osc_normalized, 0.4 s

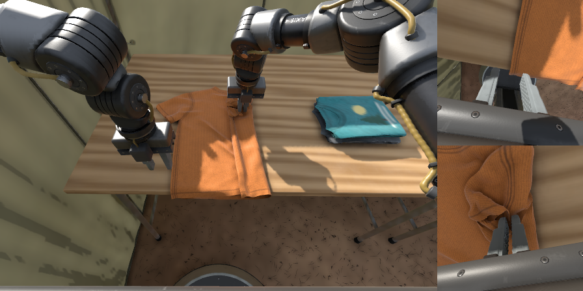R 665 -81 813, 17 0 -99, 0 -100 0, 7. L 396 143 872, 0 -9 -100, 0 -100 9, 34. Base. Head 0 52. Camera 125 0 1292, 61 0 -79, 0 -100 0

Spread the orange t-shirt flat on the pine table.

[-0.002, 0.010, 0.003, 0.000, 0.003, -0.001, 1.00, 0.000, 0.000, 0.000, 0.000, 0.000, 0.000, 0.38, 0.000, 0.000, 0.000, 0.000, 0.000]
